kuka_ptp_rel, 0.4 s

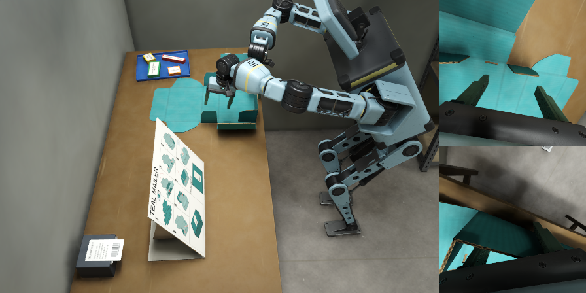R joints 132 32 -101 103 -85 75 33, 522 -104 17, 9 12 -99, -60 80 4, 76. L joints 139 7 -106 54 -77 79 -46, 681 62 104, 24 -2 -97, 97 -4 24, 87. Torso joints 336. Base. Camera 658 1433 1323, 1 -68 -74, -100 2 -4

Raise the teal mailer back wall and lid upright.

R: GRIP(75.9)
L: PTP_REL {A1 -1.64, A2 -0.76, A3 -0.20, A4 -4.84, A5 -1.61, A6 -2.38, A7 -3.67}
